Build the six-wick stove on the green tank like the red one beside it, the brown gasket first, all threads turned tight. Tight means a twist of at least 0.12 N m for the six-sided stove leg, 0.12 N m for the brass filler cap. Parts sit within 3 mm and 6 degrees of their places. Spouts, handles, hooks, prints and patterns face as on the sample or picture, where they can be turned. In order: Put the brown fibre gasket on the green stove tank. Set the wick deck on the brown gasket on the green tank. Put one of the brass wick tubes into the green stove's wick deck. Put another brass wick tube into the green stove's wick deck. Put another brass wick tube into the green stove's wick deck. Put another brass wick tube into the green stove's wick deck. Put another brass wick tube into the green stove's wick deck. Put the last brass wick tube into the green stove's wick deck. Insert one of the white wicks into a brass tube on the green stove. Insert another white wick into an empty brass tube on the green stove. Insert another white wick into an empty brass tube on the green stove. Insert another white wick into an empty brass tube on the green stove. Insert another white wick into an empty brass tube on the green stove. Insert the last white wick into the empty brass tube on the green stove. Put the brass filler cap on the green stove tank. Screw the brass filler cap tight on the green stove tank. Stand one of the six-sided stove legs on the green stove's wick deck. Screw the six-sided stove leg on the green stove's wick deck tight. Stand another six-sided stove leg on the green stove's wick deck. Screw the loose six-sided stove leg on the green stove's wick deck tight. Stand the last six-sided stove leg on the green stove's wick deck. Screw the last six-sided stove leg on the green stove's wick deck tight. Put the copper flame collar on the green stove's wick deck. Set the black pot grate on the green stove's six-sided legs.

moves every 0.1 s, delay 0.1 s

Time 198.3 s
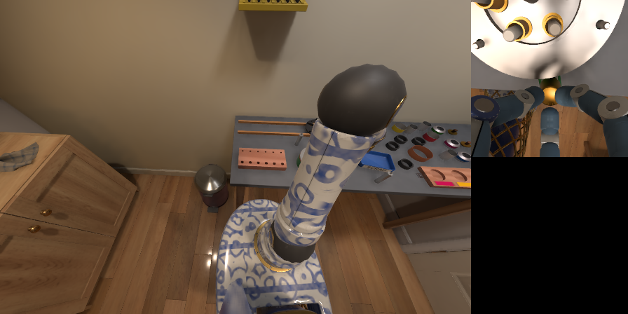C556 R597652327500600500592499460013t500486647i513507647m488508647e541538294

R500500500500444500500
R500500500500443500500
R500500500500443500500
R500500500499443500500
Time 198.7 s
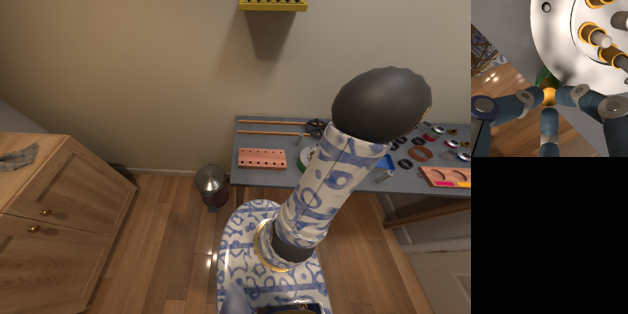C556 R597652327500600500591500541013t500485647i513507647m487507647e545537290

R500500500499443499500
R500499500500444500500
R500499499500443500500
R501500500500443500500
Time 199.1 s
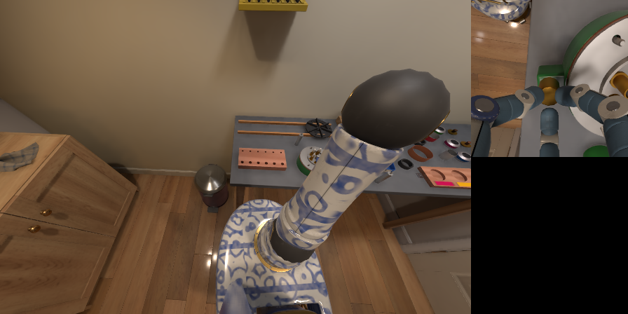C556 R597652326500600500532500595014t500485647i513507647m487507647e547536288

R500500500500443500500
R500500500499443500500
R500500500499443499500
R500500500500443499500
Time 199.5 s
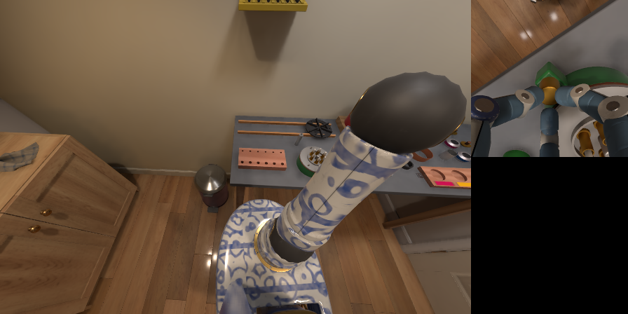C556 R597652326500600500451501587014t500485647i513507647m487507647e549536286

R500500500500444500500
R500499500499443500500
R500500500499443500500
R500500500500444500500
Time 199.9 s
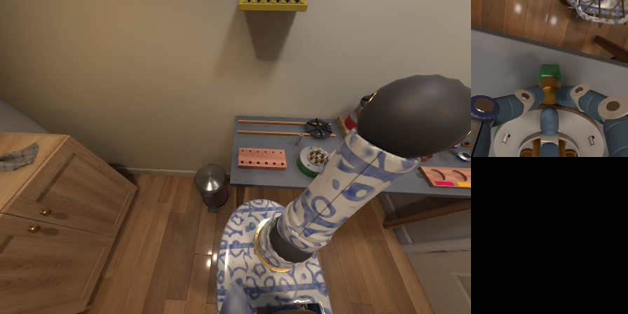C556 R597652327501600500403501523014t500485647i513507647m487507647e551536284

R500500500500449500500
R500500500500460500500
R500502500500472500500
R500506500500486500500
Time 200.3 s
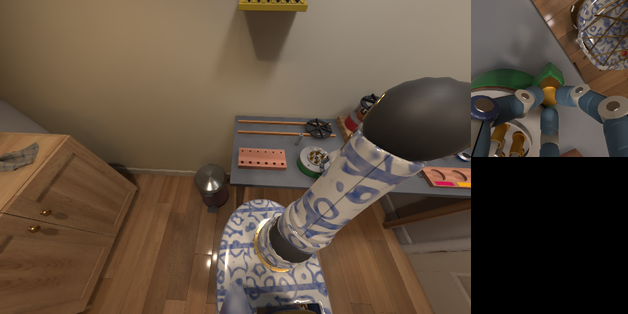C556 R597652327500600500409500458014t500485647i513507647m487507647e552536283

R500507500
R500504500500504500500
R500503500500511500500
R500503500500523500500
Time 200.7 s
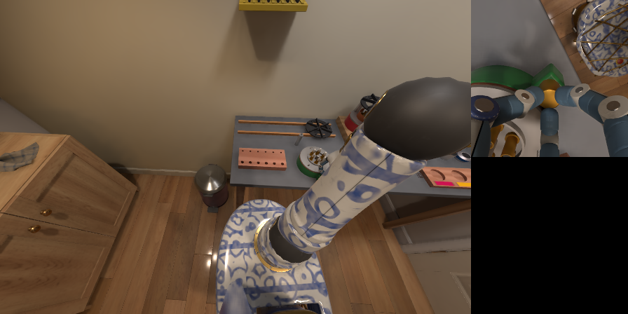C556 R597653327500600500411500455013t500485647i513507646m487508646e553536284

R500503500500536500500
R500503500500548500500
R500503500500556500500t500499500
R500503500500559500500i499501501
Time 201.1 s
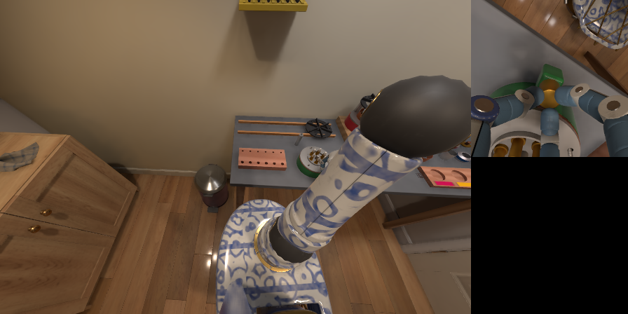C556 R597653327500600500400500508013t500485647i513507646m487508646e552536284

R500503500500560500500m499500501
R500503500500560500500
R500503500501560500500i500502501e494502509
R500503500501559500500
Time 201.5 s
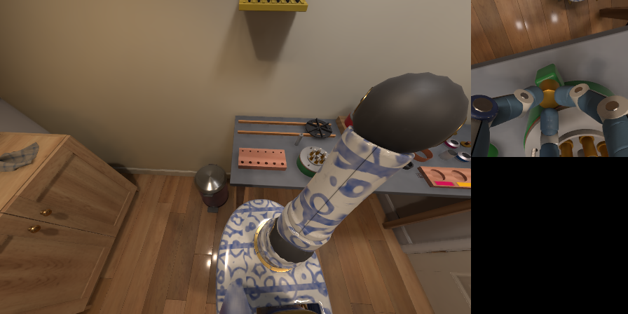C556 R597653327501600500441501580014t500485647i513507646m487507646e551537286

R500503500500559500500
R500504500500560501500
R500504500500560501500
R500503500500560500500
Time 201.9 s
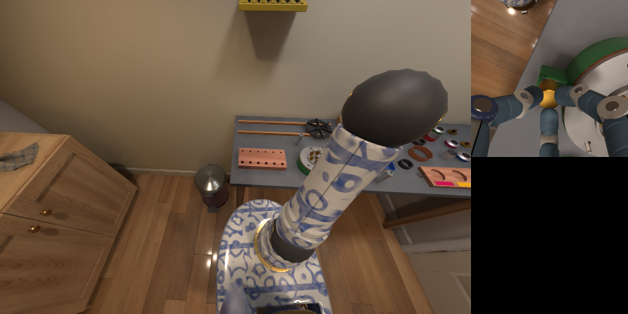C556 R597654327500600500521500598014t500485647i513507647m487507646e548537289

R500504500500560500500t500501500
R500504500500559501500i500503501
R500504500500559501500
R500504500500560500500e490504513
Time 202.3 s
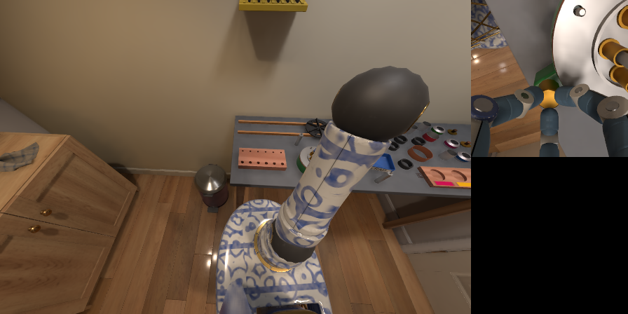C556 R597654327500600500587500549013t500485647i513507647m487507646e546538292

R499504500500560500500m499500502e489505514
R499504500500560500500e489506514
R500504500500560501500e489506515
R500504500501560501500m499500501e488507517
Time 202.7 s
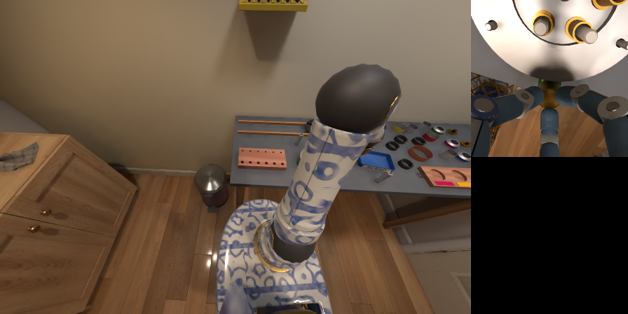C556 R597653327501600499594499467013t500485647i513508647m487507647e541539296

R500505500500560500500e487508518
R499505500500559500500t500500499i500502500e486510519
R499504501500559500500i500501500
R500504501500560500500
